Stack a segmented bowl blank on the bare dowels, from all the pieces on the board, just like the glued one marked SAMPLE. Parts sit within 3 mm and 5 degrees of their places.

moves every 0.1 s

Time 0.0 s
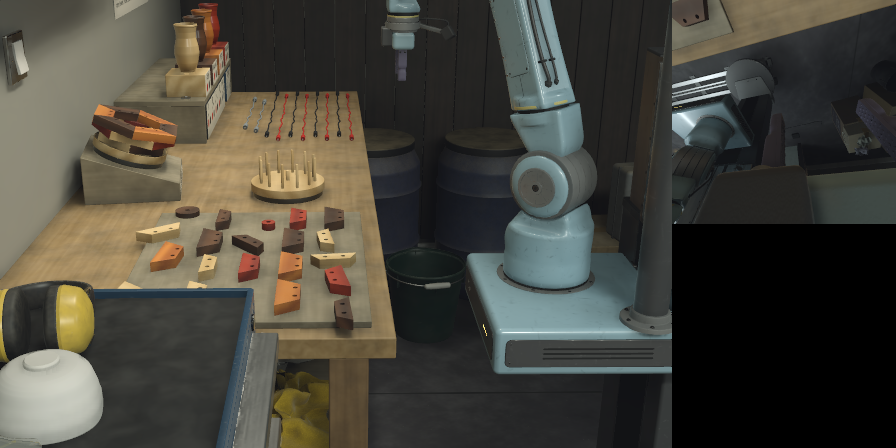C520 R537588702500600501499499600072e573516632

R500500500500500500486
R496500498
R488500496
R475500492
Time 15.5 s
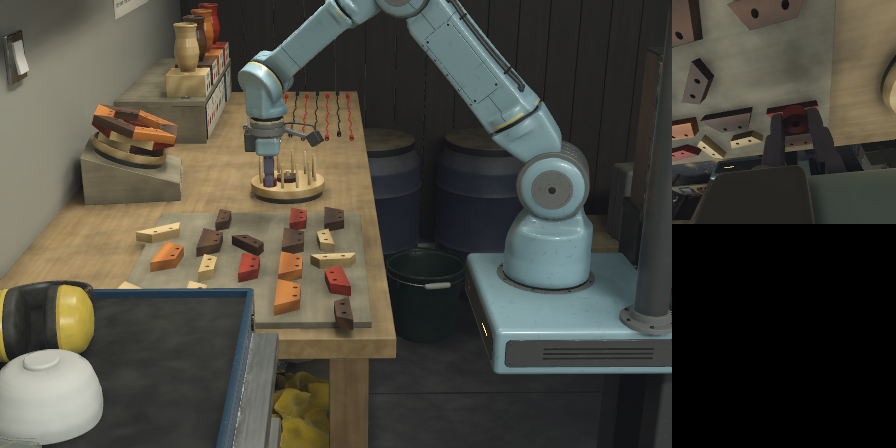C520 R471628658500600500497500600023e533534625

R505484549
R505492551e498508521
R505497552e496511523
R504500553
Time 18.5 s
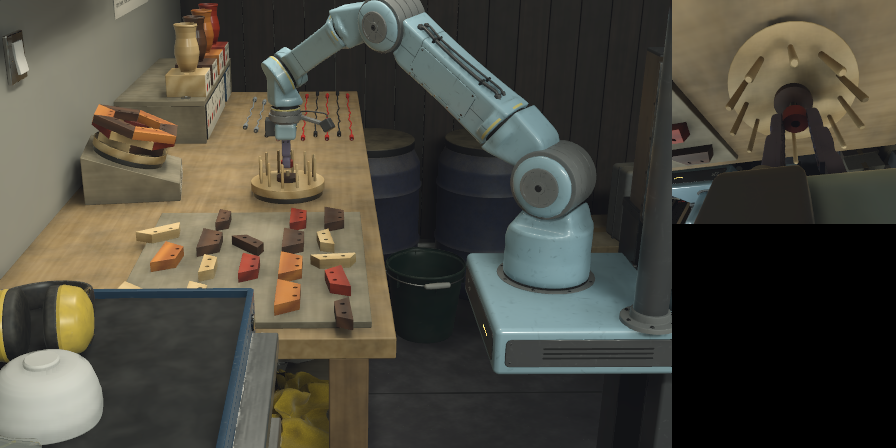C520 R476637712500600501498499600023e528553657

R500506500
R500506500
R500505500
R500506500
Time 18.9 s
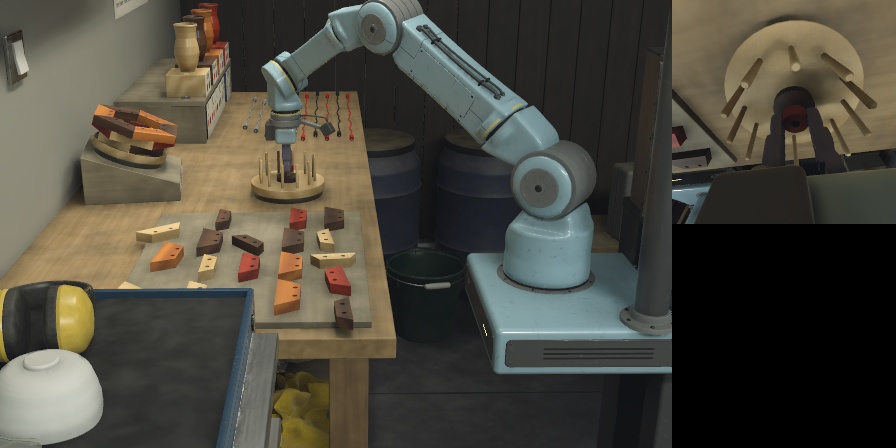C520 R476639712500600501498499600023e528554658

R500507500
R499508500
R499505501
hold
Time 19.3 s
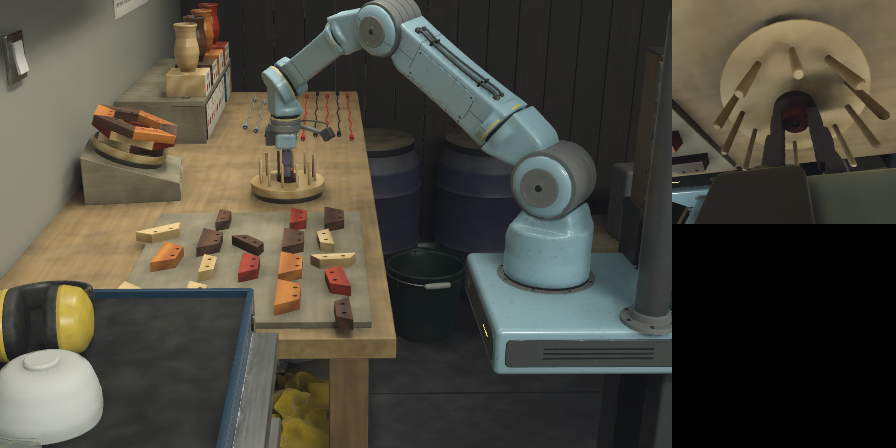C520 R476642712500600500498500600023e527555658

hold
R500500500500500500500
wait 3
R500500500500500500510
hold
hold
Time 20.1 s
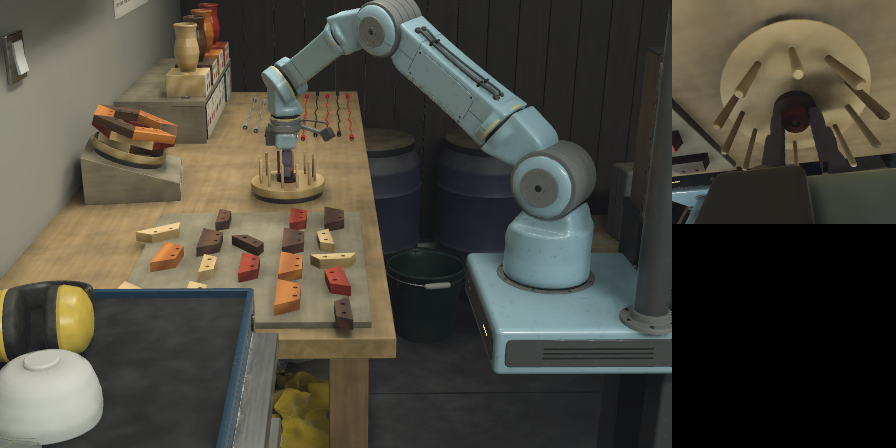C520 R476642712500600500498500600030e527555658

hold
hold
hold
R499493499
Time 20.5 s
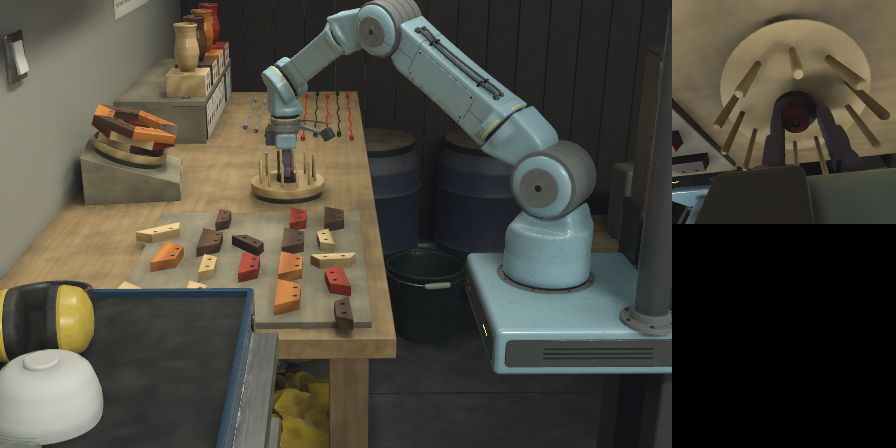C520 R476641712500600500498500600033e527555658

R499484499
R500473499
R500469498
R494473490500504500500
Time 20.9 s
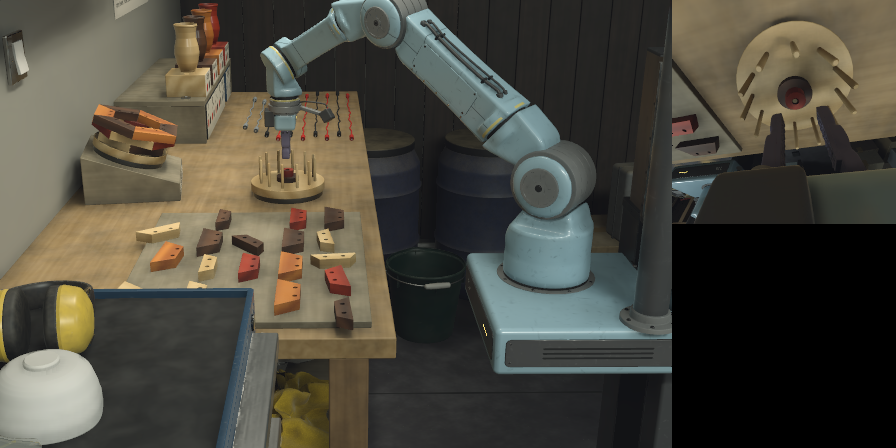C520 R476630711500600501499499600033e529551656

R488481480500510500500
R482489469500520499500
R478493462500530499500
R474496458500536500500
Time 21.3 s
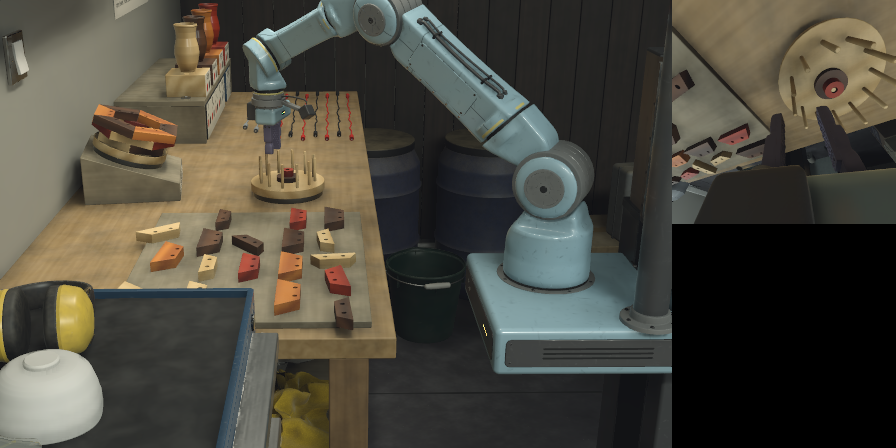C520 R469625698500600500528499596033e526548646

R475498459500537500500
R476499459500537500500
R476501459500537500500
R475503458500537500500
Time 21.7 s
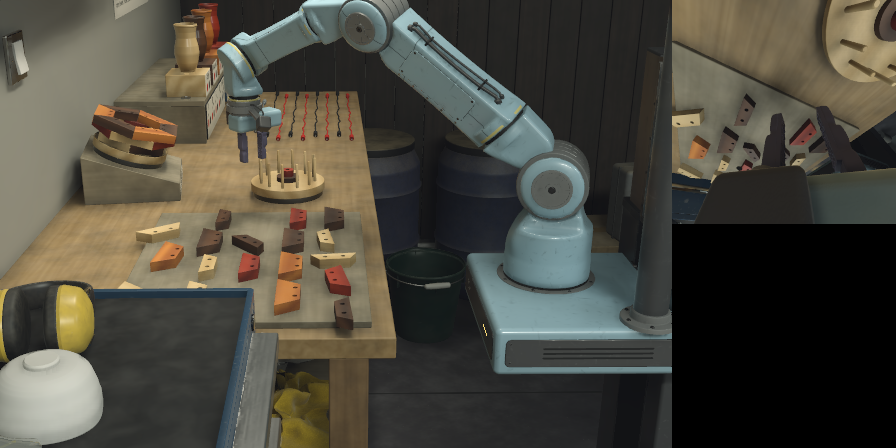C520 R457625678500600501579500561033e520548632

R475506459499536499500
R477510461499536500500
R479515464500534500500
R483521471500526500500
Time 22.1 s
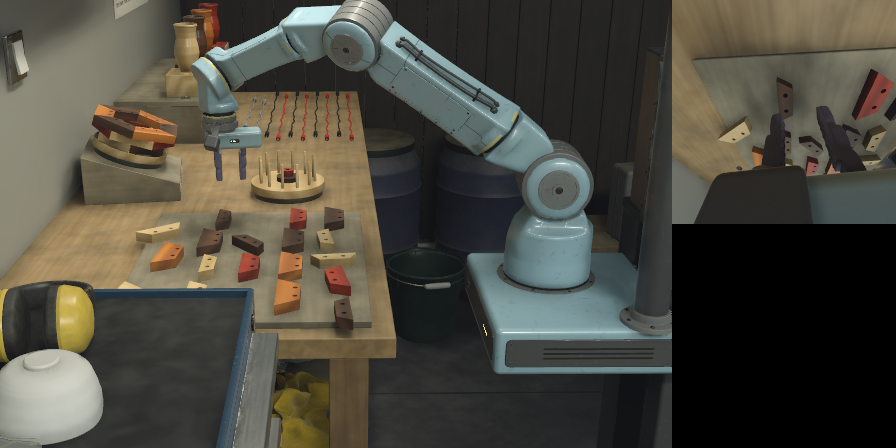C520 R448629663500600500598500518033e513553619

R487524480500517500500
R494520490500509500500
R498514496
R500508499
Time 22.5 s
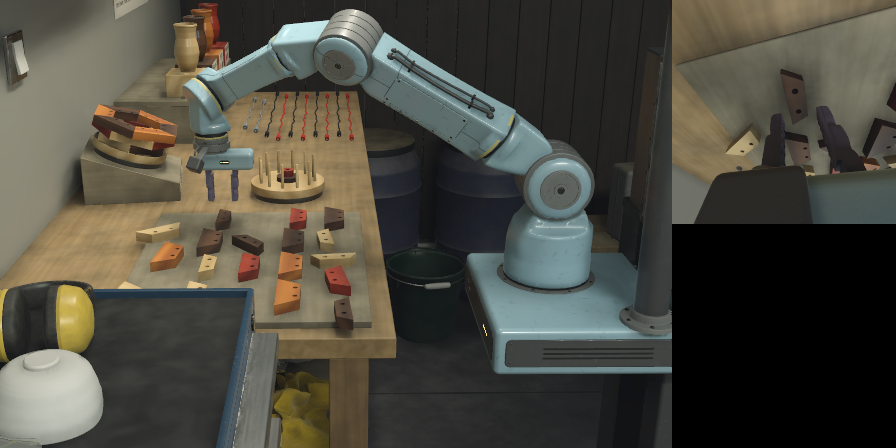C520 R444638657500600500600500502033e509558615

hold
R500500500
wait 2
R501504500
R501508500
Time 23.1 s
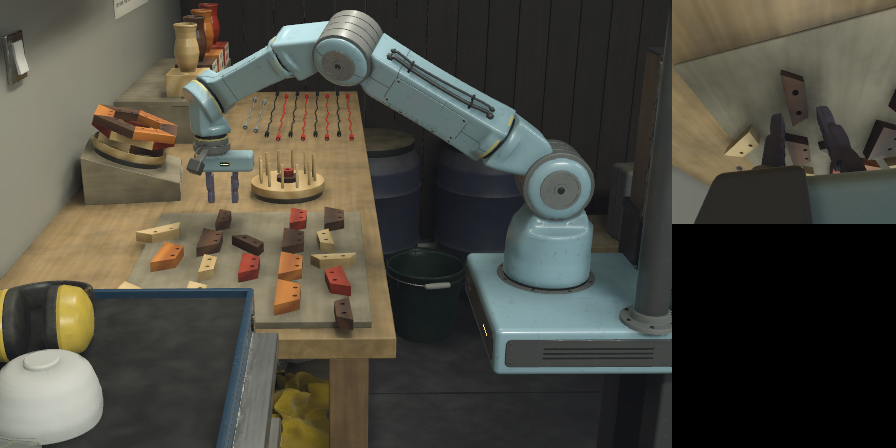C520 R445639657500600500600500502033e509559615

R501512500500501500500
R501514500
R501514500
R501514500
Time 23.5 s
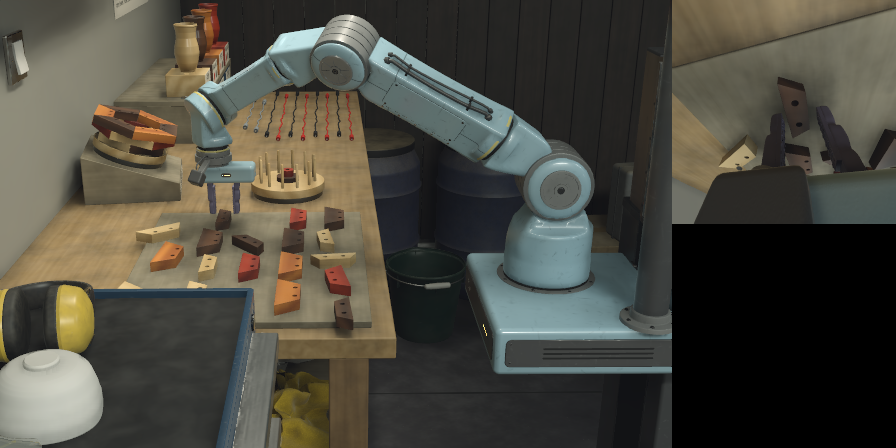C520 R445644657500600500600500501033e507561615

R501511500
R501508500500500500467
R501505500
R501503499
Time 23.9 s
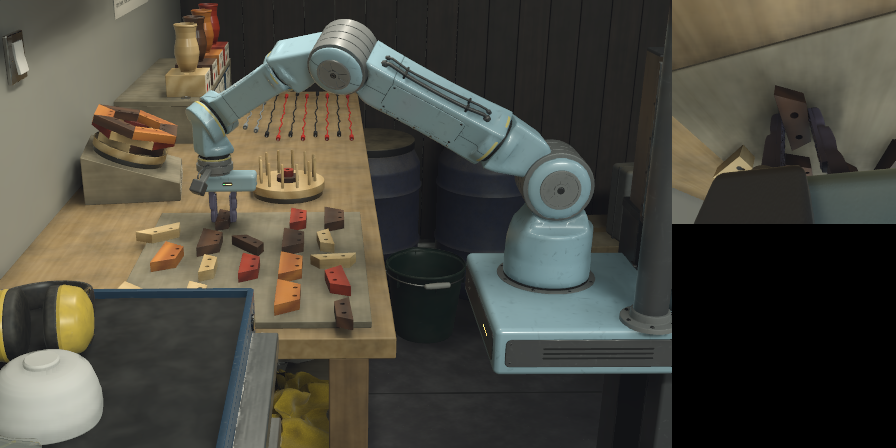C520 R445648657500600500600500501024e507562615

hold
hold
R500495500
R500486500
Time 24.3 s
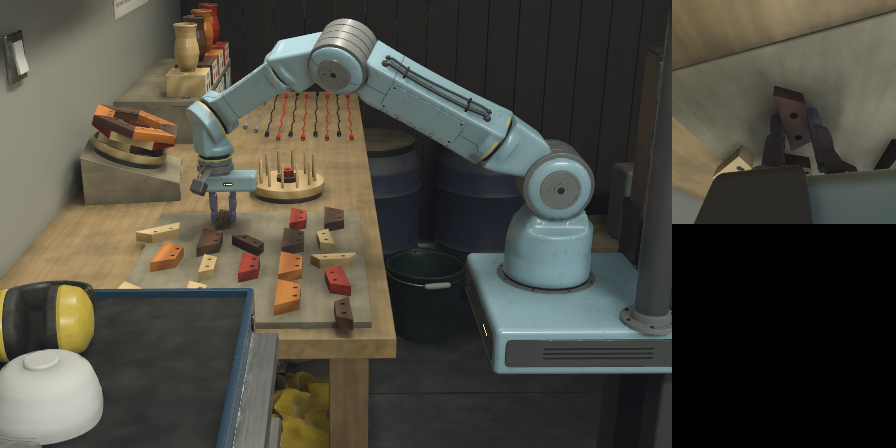C520 R445648657500600500600500501023e507562615

R500472502
R501464505
R503463513500499500500
R506469521500498500500e507491511
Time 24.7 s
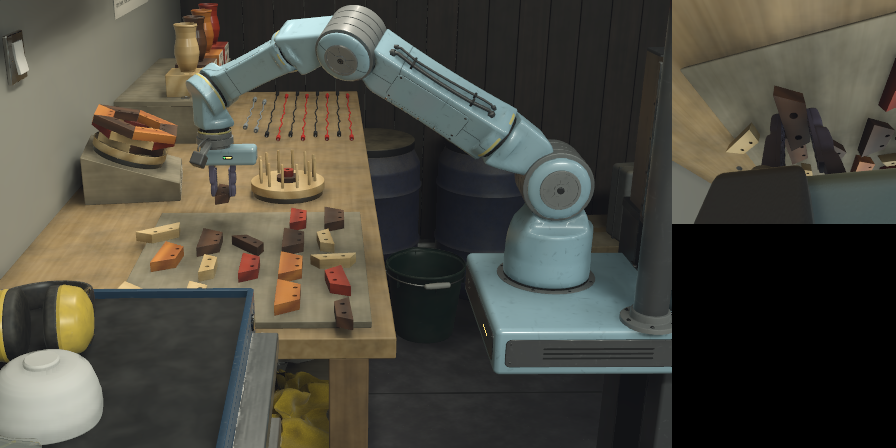C520 R446634660500600500600500502023e510556616

R507475532500497500500e505496518
R510481540500497500500
R511488546499497500500
R511493548499497500500
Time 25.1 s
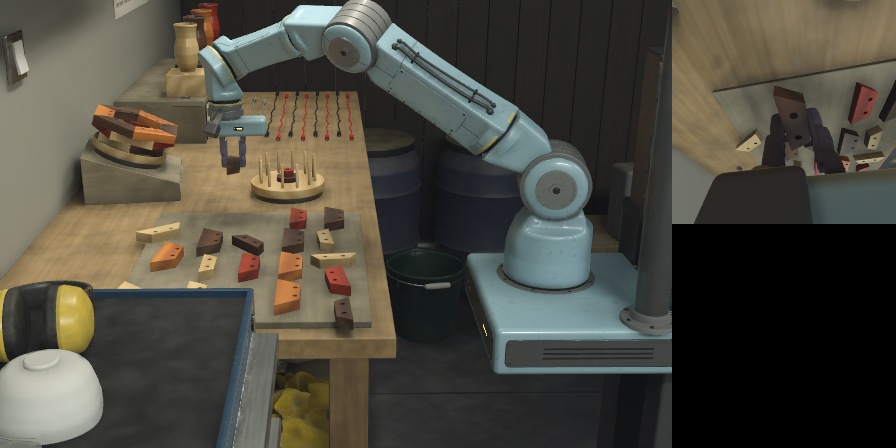C520 R450625674500600500600500506023e513556627

R511498549500497500500
R512500549500497500500
R512502549500498500500
R511504547500498501500
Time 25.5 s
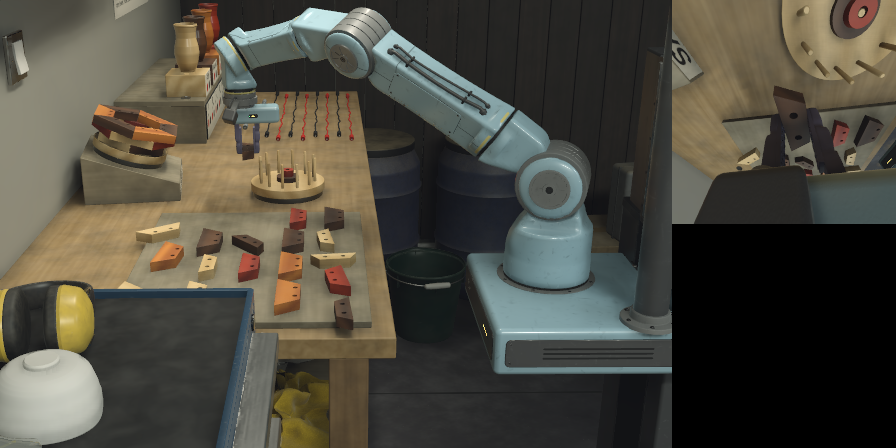C520 R455624698501600499599500511023e514562642

R510505540500498501500
R508506531
R505507520
R502507510
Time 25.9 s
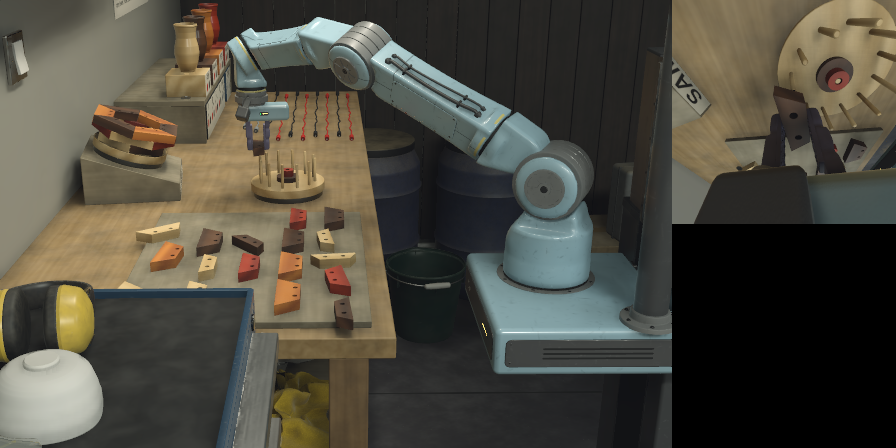C520 R459627712500600499599500512023e515568654

R500504504
hold
R500500500
hold
hold
